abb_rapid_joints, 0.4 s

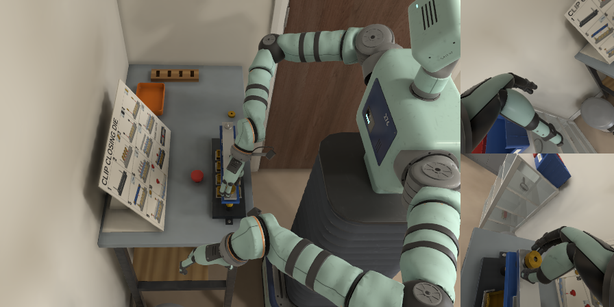R joints 64 38 -83 103 59 -52 52, 424 -6 136, 0 -2 -100, 61 80 -1, 36, tips 13 15 105, 20 64 105, 5 64 106. L joints 86 86 -90 112 83 -58 73, 498 322 323, 0 0 -100, -100 0 0, 81, tips 13 10 103, 18 -89 104, 3 -90 105. Torso joints 367. Base. Camera 504 681 1195, -6 -61 -79, -100 3 5
T_ROB_R: MoveAbsJ [64.0,38.4,-82.8,102.6,58.7,-52.1,52.0], vmax, fine, tool0;
T_ROB_R: g_MoveTo 36.0;
T_ROB_R: Set_thumb [12.5,15.0,104.8];
T_ROB_R: Set_index [19.7,63.7,105.4];
T_ROB_R: Set_middle [5.2,63.5,105.8];
T_ROB_L: MoveAbsJ [86.4,86.3,-90.4,112.5,82.9,-58.1,72.9], vmax, fine, tool0;
T_ROB_L: g_MoveTo 80.6;
T_ROB_L: Set_thumb [12.7,10.3,103.3];
T_ROB_L: Set_index [17.8,-89.0,104.3];
T_ROB_L: Set_middle [3.4,-89.5,105.2];
Set_torso [367.5];
Set_base [0.0,0.0,0.0];

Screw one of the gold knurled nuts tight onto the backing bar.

T_ROB_R: MoveAbsJ [70.6,36.9,-87.0,88.0,111.0,-43.7,-26.5], vmax, fine, tool0;
T_ROB_R: g_MoveTo 36.3;
T_ROB_R: Set_thumb [12.3,15.2,104.8];
T_ROB_R: Set_index [19.7,63.9,105.6];
T_ROB_R: Set_middle [5.2,63.6,105.8];
T_ROB_L: MoveAbsJ [86.5,86.3,-90.3,112.6,83.0,-58.2,73.0], vmax, fine, tool0;
Set_base [0.0,-0.1,0.0];
